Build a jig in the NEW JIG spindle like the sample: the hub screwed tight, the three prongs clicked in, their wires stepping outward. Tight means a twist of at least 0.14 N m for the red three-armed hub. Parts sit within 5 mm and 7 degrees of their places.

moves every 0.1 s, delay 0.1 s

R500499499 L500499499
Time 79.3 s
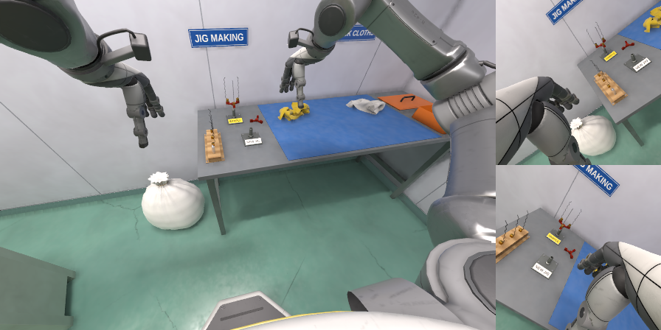C546 R531558378500600500481500598104t509490633i525612635m507613635r489613631e610540322 L443554329500600500519500402104t509510633i525388635m506387635r489387631e366518280

B503501497
B509504489
B519509477
B529513466
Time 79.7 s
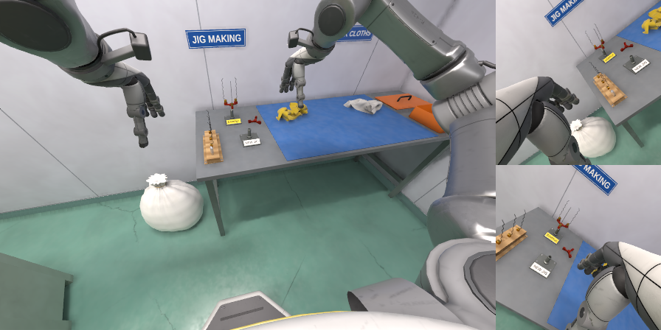C546 R531558379500600500481500598104t509490633i525612635m507613635r489613631e610541323 L443553330500600500519500402104t509510633i525388635m506387635r489387631e365518279

B537516456
L498501501 B543519448
R500499498 B549521442
B552522438
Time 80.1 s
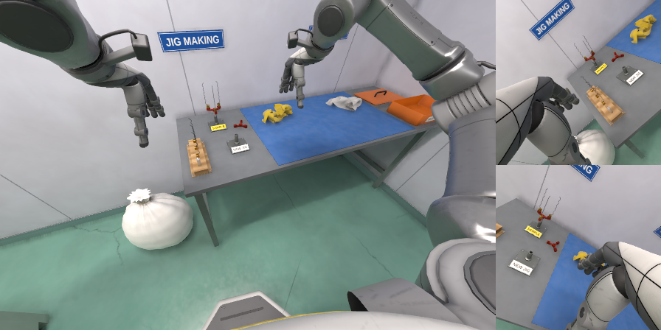C546 R531558379500600500481500598104t509490633i525612635m507613635r489613631e610541323 L443554330500600500519500402104t509510633i525388635m506387635r489387631e366519275

B553522437
B553521438
B551520441
B546519446
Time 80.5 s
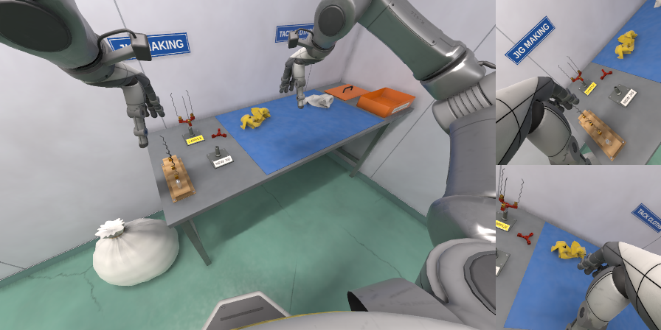C546 R532558379500600500481500598104t509490633i525612635m507613635r489613631e610540322 L443554330500600500519500402104t509510633i525388635m506387635r489387631e366518274

B539517453
B531514462
B523510472
B513506484
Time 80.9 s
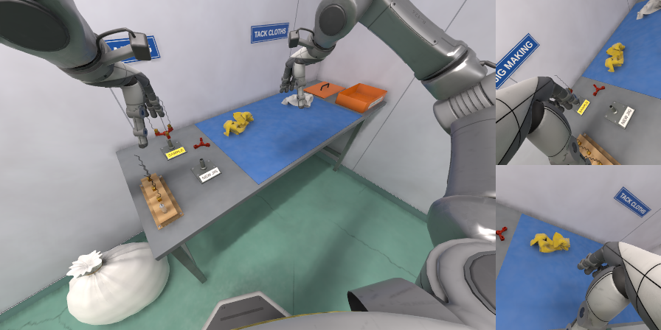C546 R532558378500600500481500598104t509490633i525612635m507613635r489613631e611540321 L443554329500600500519500402104t509510633i525388635m506387635r489387631e366518276

hold
hold
hold
hold
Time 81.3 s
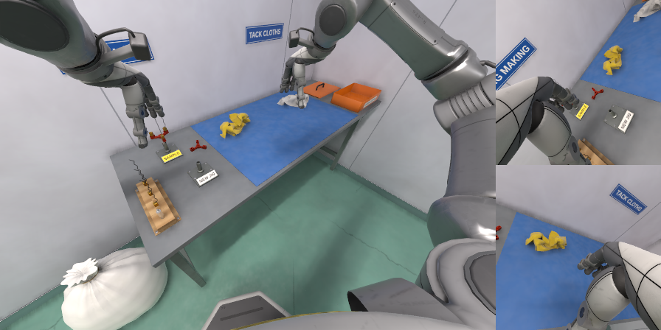C546 R532558378500600500481500598104t509490633i525612635m507613635r489613631e611540322 L443554329500600500519500402104t509510633i525388635m506387635r489387631e366518280

hold
hold
hold
hold
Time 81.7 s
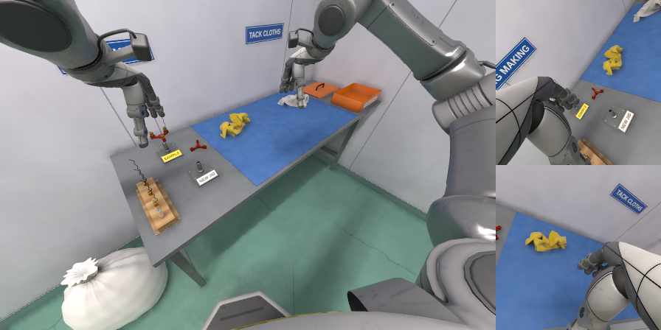C546 R531558378500600500481500598104t509490633i525612635m507613635r489613631e610540322 L443554329500600500519500402104t509510633i525388635m506387635r489387631e366518279

hold
hold
hold
Li499500500m500504500
Li497500500m499525496r499517501
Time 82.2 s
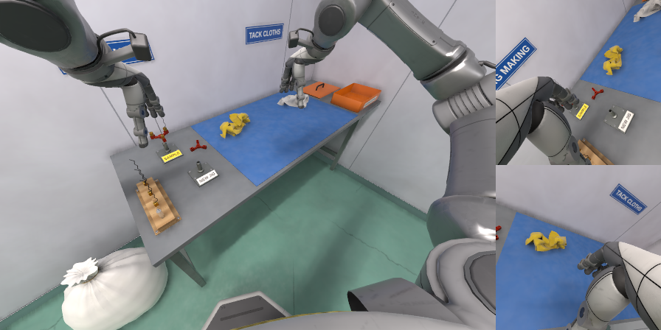C546 R531558379500600500481500598104t509490633i525612635m507613635r489613631e610540322 L443554329500600500519500402104t509510633i525388635m506387635r489387631e366518280

Li494500500m499554477r499546491
Li493500500m500557458r500567460
Lm501537453r501551443
Lm501514470r502523451
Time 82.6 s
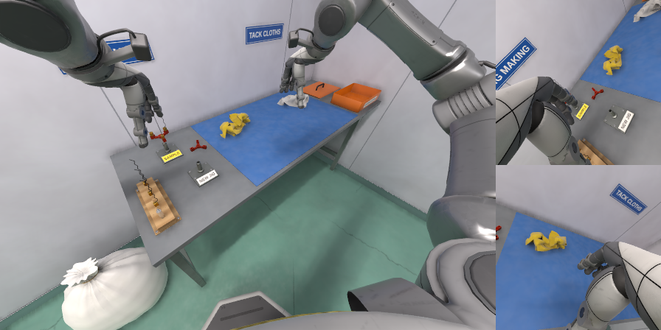C546 R531558378500600500481500598104t509490633i525612635m507613635r489613631e610540322 L443554329500600500519500402081t509510633i519388635m505439614r488433621e366518280

Lm501504488r501503476
Lm500502494r501500492
Lr500500498
Ri499500500m500496500
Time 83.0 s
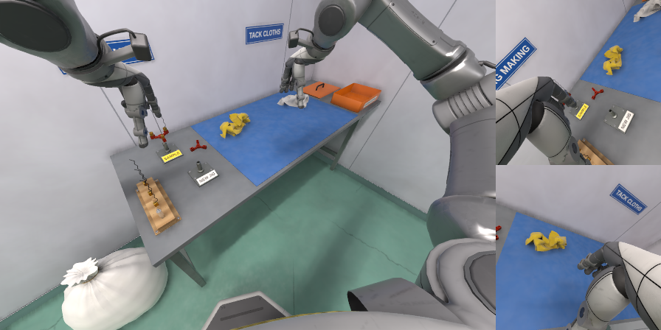C546 R531558378500600500481500598104t509490633i525612635m507613635r489613631e610540322 L443554329500600500519500402073t509510633i517389635m507453584r489457572e366518280

Ri497500500m499475496r499483501
Ri494500500m499446477r499454491
Ri493500499m500442458r500433460
Rm501463453r501449443
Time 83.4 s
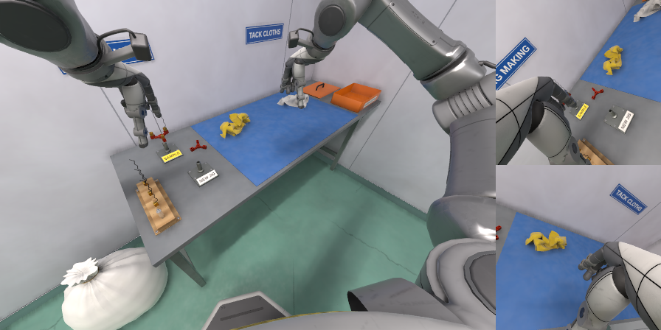C546 R531558378500600500481500598093t509490633i522612635m506586630r488594632e610540322 L443554329500600500519500402073t509510633i517389635m506453581r489457572e366518280

Rm501486470r502477451
Rm501496488
Ri499500500m500498494r501500492
hold
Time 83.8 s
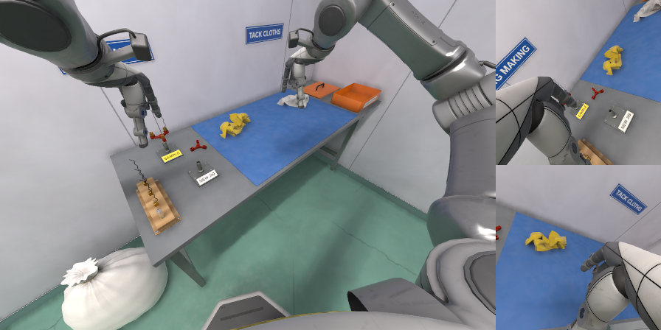C546 R531558378500600500481500598074t509490633i517612634m507548585r489543574e610540322 L443554329500600500519500402073t509510633i517389635m506453581r489457572e366518280

Rr500500499
hold
hold
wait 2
R494504495499500503500t501504501i500493502 L499504504501498499500t500496501i499502501
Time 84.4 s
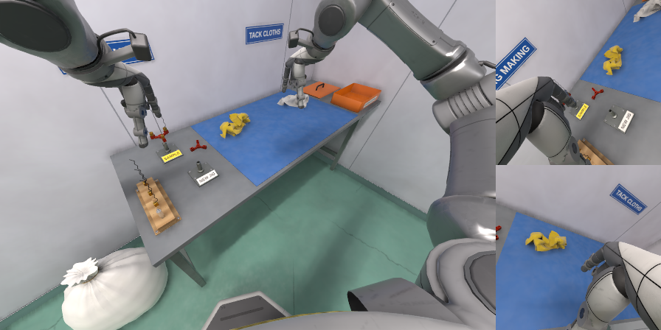C546 R531558378500600500481500598073t509490633i516612634m507547581r490543571e610540322 L443554329500600500519500402073t509510633i517389635m506453581r489457572e366518280

R488509490498500506500t501508501i500489502 L499509510501496499500t501492501i499506501
R480515486498499509500t502510500i500487501 L498515517502493498500t502489501i500509501
R475520482497499512500t502511500i500489500 L497519523503491497500t501494500i500505500
R469525478496499515500t502510500i500491500 L496523527503489497500i500503499
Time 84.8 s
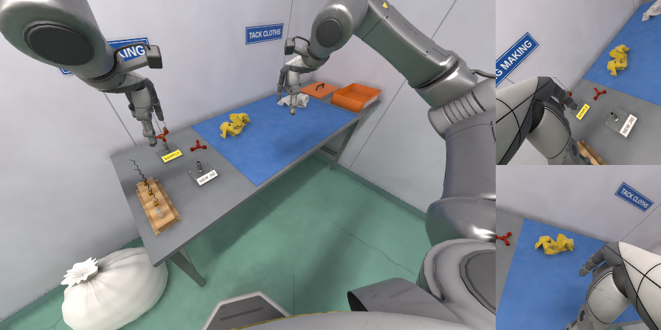C546 R525563374490599497480501598058t510499634i516600636m507547581r490543571e611544322 L442559335502600502527501404059t510501634i516397636m506453581r489457572e366520282

R465529475495499517500t502510500i500491500 L497526531504488497500
R464530474495498519500t502510500i500489500 L497529534504487497500t500486500i500514501m500500498r500500498
R464530474495498519500t502511500i500490500 L496530535505487496500t500499500i500502500m500500499r500500499
R464531473495499519500t502511500i500490500 L496531535505486496500t500496500i500506500
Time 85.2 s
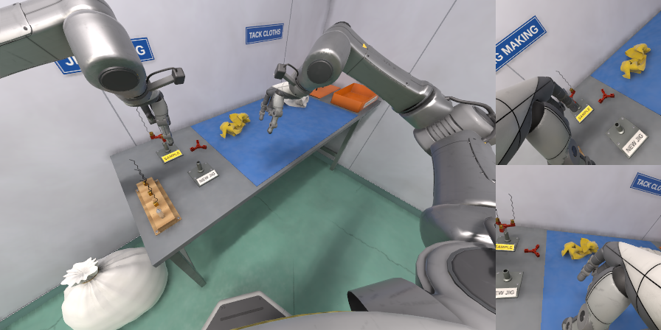C546 R509575364466594491478502597039t512511634i516587636m507547581r490543571e611555322 L441570349506600507543503410049t511494634i516405636m506453580r489457571e369527288

R463531473495499518500t502510500i500495500 L496530534505486496500t499505499i500494499m500500501r500500501
R463531474495499518500t501507500i500494499 L496530535505486496500
R462531474495498519500t500509498i501485497m500501498r500500499e488550495 L496530535505486496500
R462531474495498518500t499496500i500498500m500501500r499500500e486553493 L497530535504486497500t500501500
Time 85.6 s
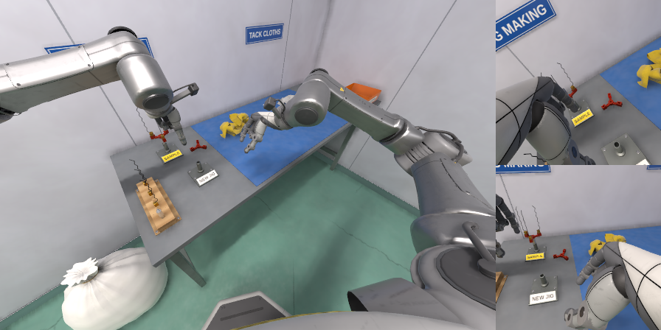C546 R492588353443580484476503597024t514522634i516579635m507546580r490543571e609572321 L440584365510598514561505421054t511497634i516401635m506453580r489457571e373536294

R462531474496499518500t500498501i500501501e483554490 L497530535504486497500
R462531474496499518500t500500501i500501501m500500501e481555486 L497530535505486497500
R461531473496499517500t500502500i499502500e478556483 L497530535505486496500
R460531474496499516500r501500500e475556480 L497531535505486496500
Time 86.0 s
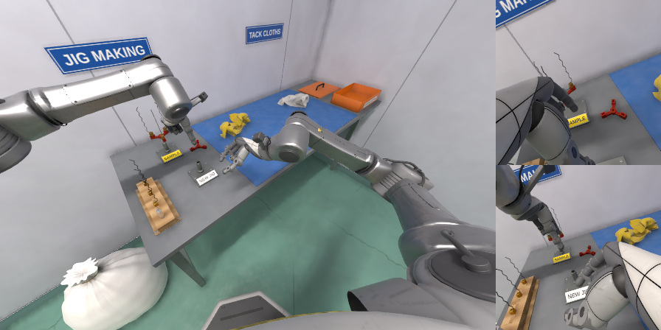C546 R475601342425562477473502596022t514523634i517576636m507547580r489543571e603594317 L439597381511597521576505435055t511498634i516400635m506453580r489457571e381544302

R460530474496499516500 L497531535504486497500
R459530474496499516500i500501500 L497531535504486497500
R459529475496499516500 L497530535505487496500
R458529475496499515500 L497529534505487496500
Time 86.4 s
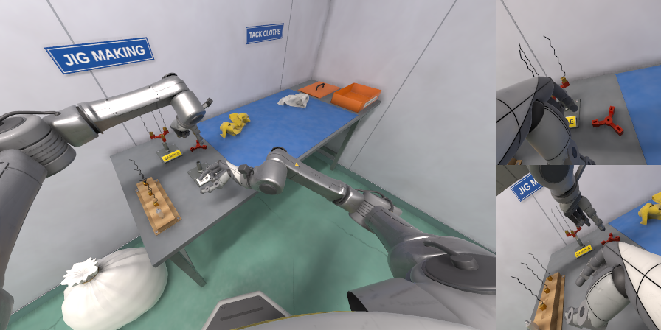C546 R457612332413541472471502596023t514523634i516578635m507547580r490543571e592617308 L438610396511595528588503452055t511498634i516400635m506453580r489457571e391554308

R458529475497499514500 L497528532504487497500
R462526477497499512500 L498524529504488498500
R467522480497499511500 L498521525504490498500
R474517485498499509500 L499516519503492498500
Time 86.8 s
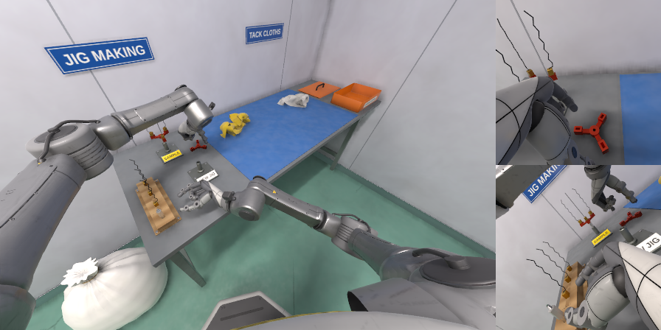C546 R441623322407521469468501595023t514523634i516578635m507547580r490543571e578633296 L437622410510594534595501469055t511498634i516400635m506453580r489457571e404561314

R481513489499500506500 L499511513502494499500
R490507494 L500505506
hold
R500499499500500500500 L500499499501500500500
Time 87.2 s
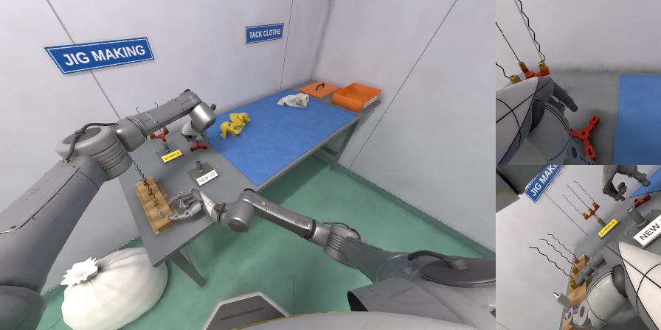C546 R434627318406514468468500595023t514523634i516578635m507547580r490543571e572637291 L436627415509593536597500475055t511498634i516400635m506453580r489457571e413565316

hold
hold
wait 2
R501499498 L500497498
hold
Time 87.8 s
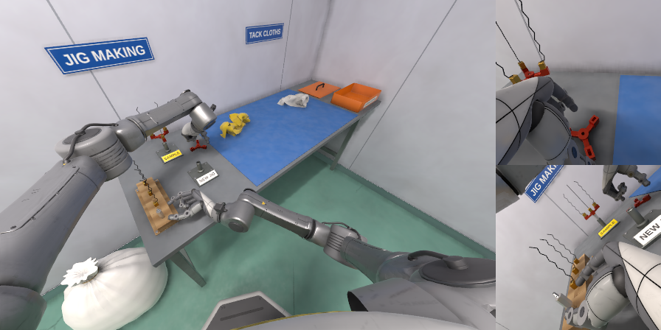C546 R434627318406514468468500595023t514523634i516578635m507547580r490543571e572637291 L436627416509593537597500475055t511498634i516400635m506453580r489457571e413565316

hold
hold
R493500497t501503500i500497500 L500508499t501496500i500505500
R487502495t501504500i500495500 L500517499t501494500i500506500
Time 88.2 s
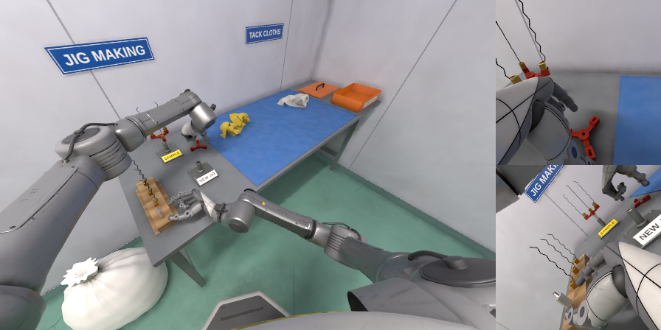C546 R434627318406514468468500595023t514523634i516578635m507547580r490543571e572638291 L436626415509593537597500475055t511498634i516400635m506453580r489457571e412565316

R485503494 L500522498i500506500
R486503494t501503500i500495500 L500520498t501495500i500506500
R490502495t501503500i500495500 L501515499t501495500i500506500
R493500496i500495500 L501509499t501495500i500506500
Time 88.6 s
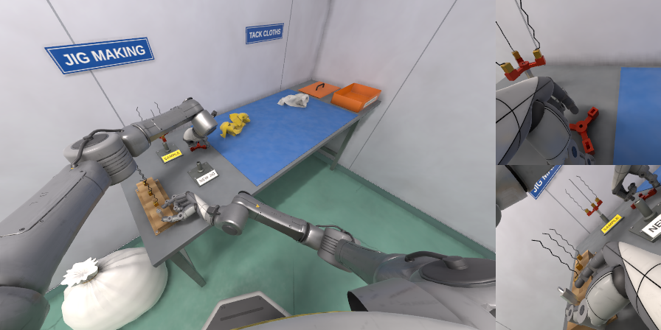C546 R428628316406514468468500595017t515527634i517573635m507547580r490543571e566639289 L436635415509593537597500475045t512492634i516407635m506453580r489457571e414569316

Rt500503501i500495500 L500504498t501496500i500506500
Rt500503501i500495500 Lt501496500i500505500
Rt500504500i500495500 Li500505500
Rt501506500i500494500 Li500505500
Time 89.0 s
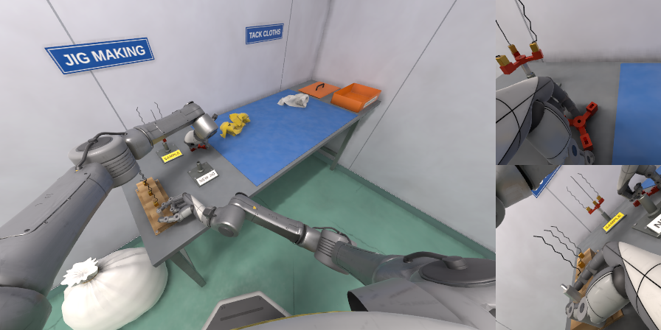C546 R426629316406514468468500595011t515530635i517567636m507547580r490543571e564640289 L436637415509593537597500475037t512488634i516415635m506453580r489457571e415570316

Rt501506500i501494500 Li500505500
Ri501494500 Lt500501500i500499500
Rt500502499i500497499 Lt500495500i500504500m500500499r500500499
Rt500507498i501492497m500500498r500500499 Lt500490500i501510499m500500497r500500497
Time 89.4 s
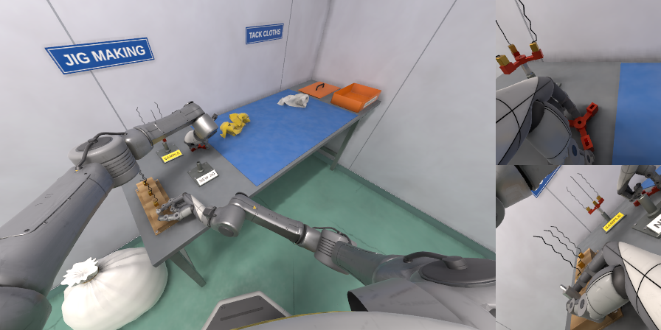C546 R426629316406514468468500595004t516535635i517563636m507547580r490543571e564640289 L436637415510593537597500475036t512487634i516418635m506453580r489457571e415570316

Rt501513496i502487495m500500496r500500497 L500500499t500486499i501514498m500500496
R500498499t501515495i502486494 L500499499t500486499r500500497
R500491499t502516495i503485495m500500497r500500497 L500492499t501483498i501514497m500500497r500500497
R500482500t501515495m500500497r500500497 L499482499t501483498m500500497r500500497
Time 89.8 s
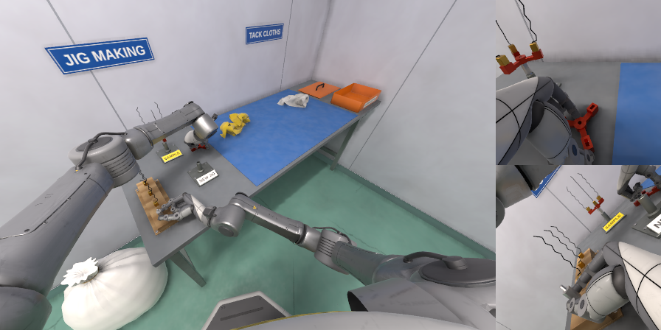C546 R426628316406514468468500595002t516536634i517561635m507547577r490543569e564640289 L436637415510593537597500475034t512487634i516420635m506453577r489457568e415570316

R500474500t501515496m500500497r500500497 L499471497501501500500t501484498m500500497r500500497
R502470503t501514495i502485494m500500497r500500497 L499466495501503500500t501484498m500500497r500499497e486488498
R505474514500499500500t501514496m500500497r500500497 L497467489500507500500t501485498m500500497r500499497
R509481527t501514496m500500497r500501497 L495471483500511500500t501485498m500500497r500499497
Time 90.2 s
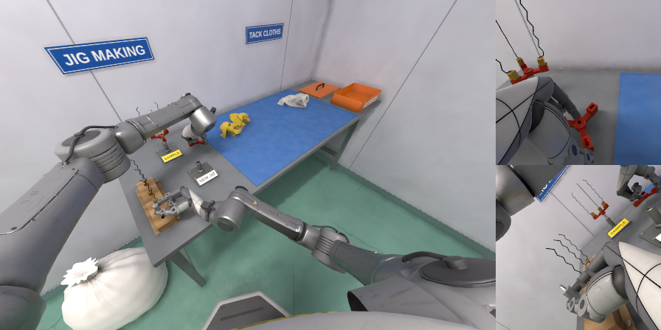C546 R427619317406514468468500595001t516537634i518561636m507547574r490543565e562640290 L436627415510592537596500473033t513486634i516419635m507453573r489456565e410565316

R513489539500498500500t502514496m500500497r500501497 L492476477500515500500t501485498m500500497r500499497
R516494547500497500500t502515496m500500497 L491481473500518500500t501485498m500499497
R517495551500497500500t502515495m500501497r499501498 L490483470500519500500t501485498r500499499
R517495552500497500500 L491484469500520500500t500485499r500498499
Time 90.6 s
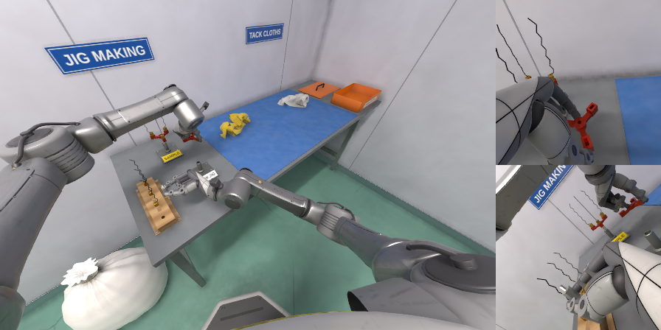C546 R432614332407514465465500594002t516536634i518561636m507548570r490544562e570626308 L433617406517592535589501455033t513486634i516419635m507453569r489455561e393560309

R517496552 L492484469500520500500t500485499m500499499
R519495554501499500500t502514496r500502499e497387556 L492485470500519500500t500485498
R518495549501498500500e485405538 L493485470499519500500t500484498
R515495541500497500500e479430523 L494485470499520499500t500484498
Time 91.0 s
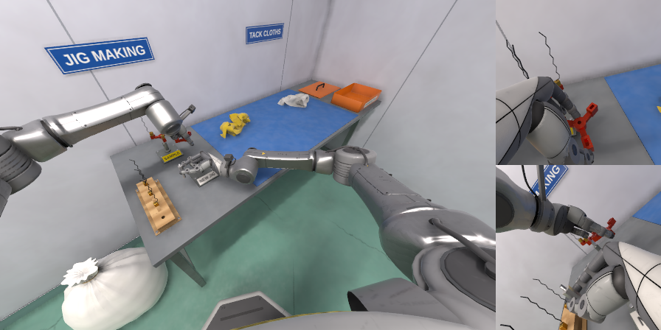C546 R439613354408514463462500593002t516536634i518561636m507549568r489546561e575585334 L430611393525592530573502432034t513486634i516420635m507451568r489453560e375556297

R511498534500496499500 L494484470499520499500t500485498
R508500527500495499500 L494484470499520499500t500485498
R505501520500494499500 L494485470499520500500t500485498
R504502515500494499500 L495486471499520500500t500485498
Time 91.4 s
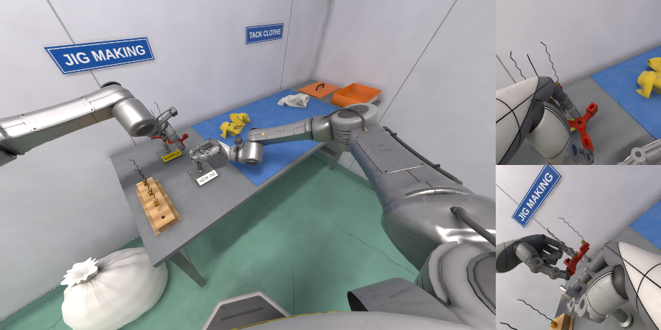C546 R445612370411513457457500590002t516536634i518561636m507549568r489547560e567562341 L428604381532592521551501414034t513486634i516419635m507451568r489453560e363552285

R503502509500496499500 L495486473499519499500t500485498
R501502502 L496487477499516499500t500484498
L498490482500512499500t500484498
L499492487500509499500t500485498
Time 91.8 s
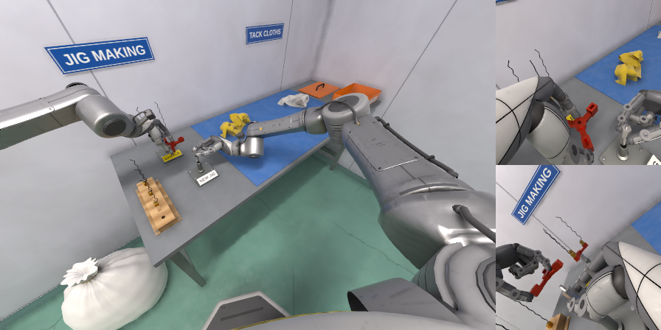C546 R446613374414514452451500587002t516536634i518561636m507549568r489547560e562558342 L425599369536593511527500404034t513486634i516420635m507451568r489453560e355549274

L500495492t500485498
L500498497499502500500t500485498
L501499499t500485498
Lt500485498
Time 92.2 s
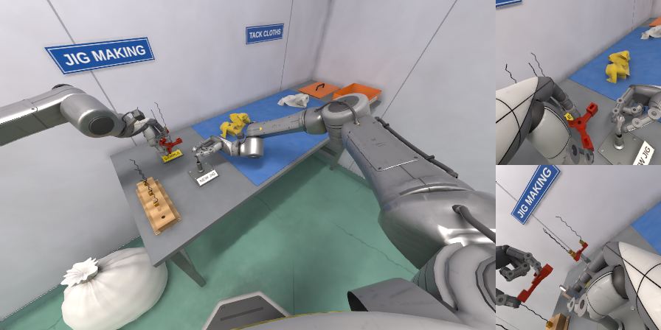C546 R446613374413514452452500587002t516536634i518561636m507549568r489547560e562558342 L425597366537592507519500402034t513486634i516420635m507451568r489453560e353549271

R501499499 Lt500485498
Lt499485498
L501499499t499485498
L502500499t499485498
R502499499 Lt499485498
Lt499485498
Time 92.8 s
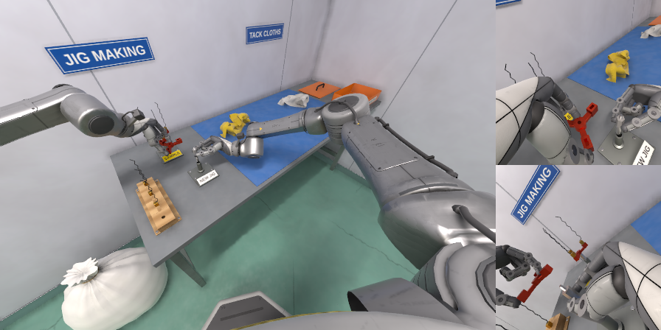C546 R446613374413514452452500587002t516536634i518561636m507549568r489547560e562558342 L425597366537592507519500402034t513486634i516420635m507451568r489453560e353549271

Lt499485498
Lt499485498
R501499499499500500500 Lt499485498
R501500499497500499500 Lt499485498
R500501499497500498500 Lt499485498
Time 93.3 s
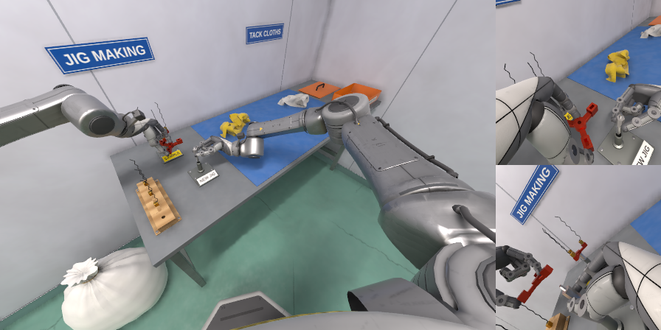C546 R446613374413514452452502587002t516536634i518561636m507549568r489547560e562558342 L425598366537592507519500402034t513486634i516420635m507451568r489453560e353549271

R500503499 Lt499485498
R501504498 Lt499485498
R501505498 L501499499t499485498
R501504499 Lt499485498
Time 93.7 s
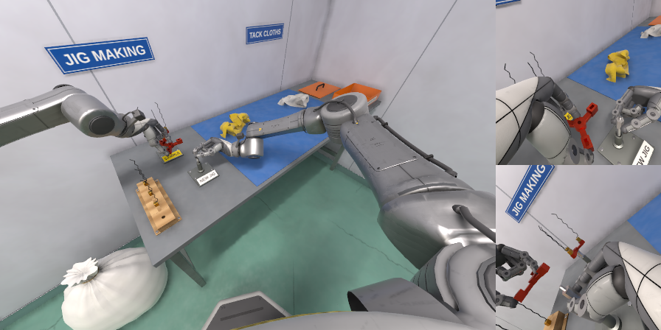C546 R446615374414514452452504587002t516536634i518561636m507549568r489547560e561558342 L425598366537592507519500402034t513486634i516420635m507451568r489453560e353549271

Lt499485498
Lt499485498
Lt498485498
Lt498485498
R501501499 L505499500t498485498
R501506499 L512501501t498485498
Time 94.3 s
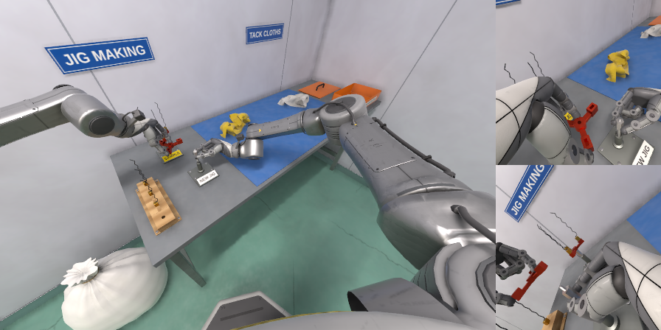C546 R446616374414514452452504587002t516536634i518561636m507549568r489547560e561559342 L425598366537592507519500402034t513486634i516420635m507451568r489453560e353549271

R501511499t503515495i502486495 L521502503t498485498
R502513499 L530504505t498485498
R502512499 L534506506t498485498i502514498
R501509499 L534509506t498485498
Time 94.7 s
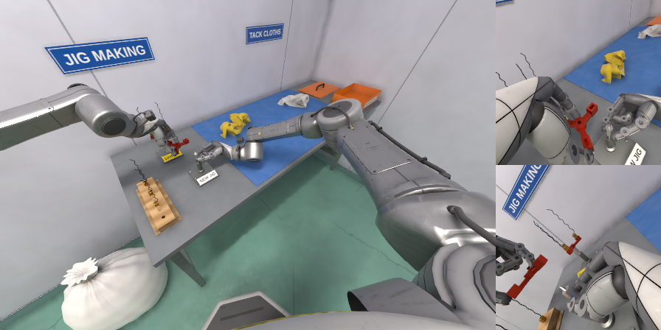C546 R446620374414514451452504587002t516537634i518561636m507549568r489547560e560562342 L433599367538592507519500402034t513486634i516420635m507451568r489453560e357550276

R500506499 L527511504500500499500t498485498
L518515502t498485498
R501500498500500499500 L510517501t498485498
L505515500t498485498
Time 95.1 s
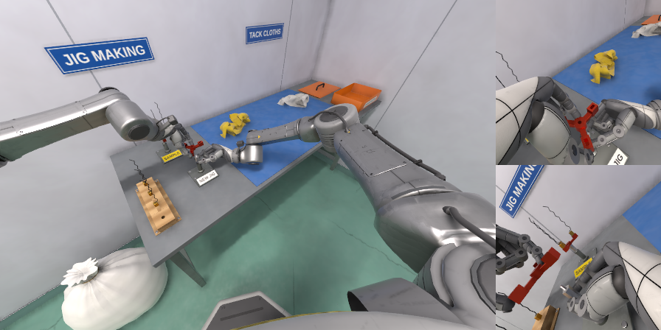C546 R446623374414514451452504587002t516537634i518561636m507549568r489547560e558565341 L443604369538592506519499402034t513486634i517419635m507451568r489453560e362554284

L501511499t498485498
L500506498t498485498
L500502499t498485498
Lt498485498
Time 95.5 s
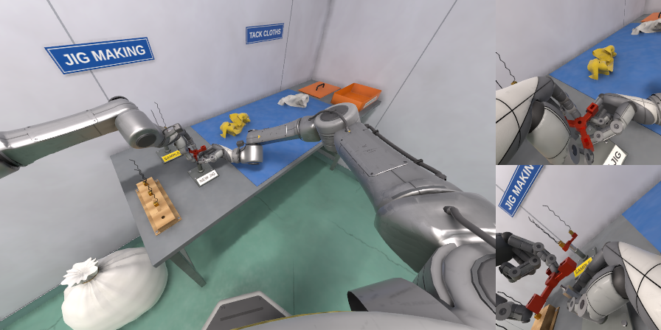C546 R446624374414515451452505587002t516537634i518561636m507549568r489547560e559564342 L445610369538592506518499402034t513486634i517419635m507451568r489453560e363557285

L501499499t498485498
Lt498485498
Lt498485498
L501499499t498485498
L500501499t498485498
L500502499t498485498
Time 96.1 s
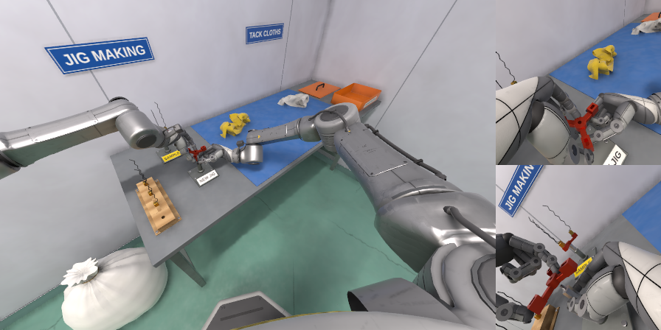C546 R446623374414515451452505587002t516537634i518561636m507549568r489547560e559564342 L445610370538592507518499402034t513486634i517419635m507451568r489453560e363557285

L500503499t498485498
L501504499t498485498
L501505499499500499500t498485498
L501504499t498485498
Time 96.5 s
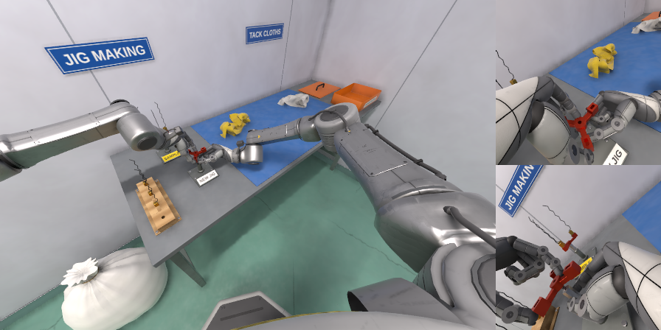C546 R446623374414515451452505587002t516537634i518561636m507549568r489547560e559564342 L444612370538592506518499402034t513486634i517419635m507451568r489453560e363558285

L501502499500500500500t498485498
L501501499t498485498
Lt498485498
Lt498485498
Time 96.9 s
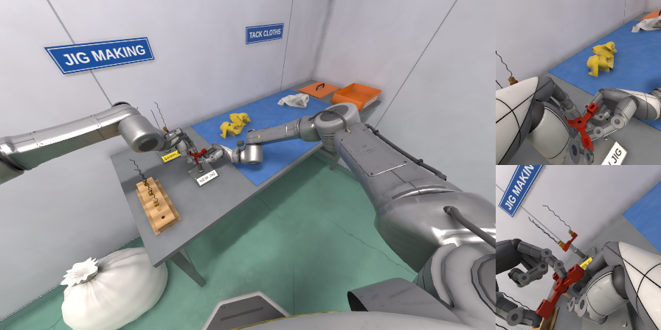C546 R446624374414515451452505587002t516537634i518561636m507549568r489547560e559564342 L444614370539592506518499402034t513486634i517419635m507451568r489453560e363559285

Lt498485498
Lt498485498
Rt505522492i504477490m500500501r500499501 Lt499492499i501508499
Rt506534484i507465481 Lt500499500i500501500
Rt506537482i508463479 Lt500501500i500499500
Rt506537482i508463479m500500499
Rt506537482 Lt500501500i500499500
Rt506537482 Lt500501500
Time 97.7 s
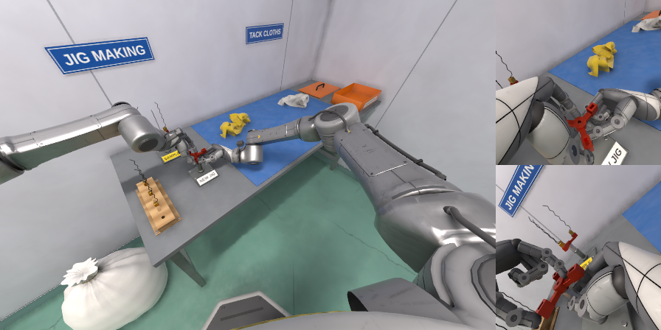C546 R446624374414515451452505587001t516538634i517561636m507549568r489546561e559564342 L444613370539592506518499402037t512487634i517417636m507451568r489453560e363559285

Rt506536482r500501499 Lt499505500i500496500
Rt506536482 Lt499507500i500489500m500501505r500502505
Rt506536482i508462478 Lt499508500i500488500m500502508
Rt506536482 Lt499504500m500501509r500501506
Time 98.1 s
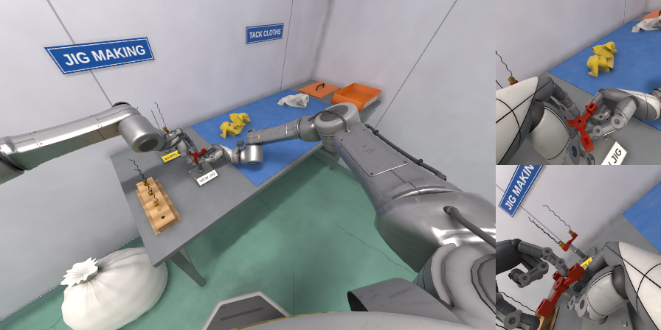C546 R446624374414515451452505587001t517538634i517561636m507549568r489547560e559564342 L444614370539592506518499402045t512492634i517410636m507452570r489454562e363559285

Rt506536482 Lt500501500m500500507r500501506
Rt506536483 Lt500499500m500500505r500501505
Rt506536483 L500498499498501500500r500502504
Rt506536483 L499497500495503499500t500499500
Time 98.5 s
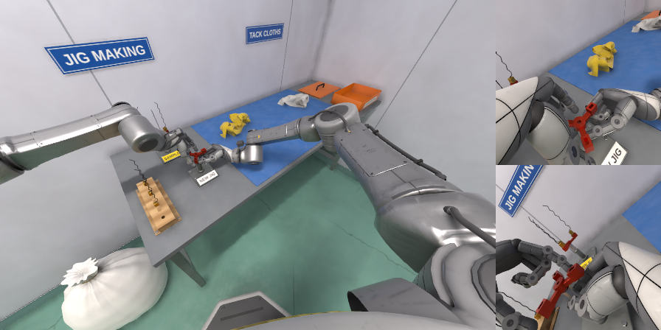C546 R446624374414515451452505587001t517538634i517561636m507549568r489547560e559564342 L444614369539592506518498402050t511495634i517404636m507453579r489456569e363559285

Rt506536482 L499496501491504498500r500501502
Rt506536482 L498495502488505498500r500500501
Rt506536483 L501494505488506498500
Rt506536483 L509494509489505498500
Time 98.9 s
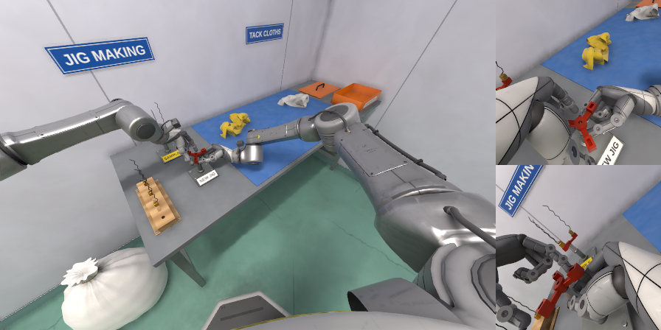C546 R446624374414515451452505587001t517538634i517561636m507549568r489547560e559564342 L444612370541591490512484402049t511494634i517404636m507453580r489457571e365558287

Rt506536483 L518496507493503498500
Rt506536483 L525498497497501499500
Rt506536483 L525499481
Rt506536482 L520498464
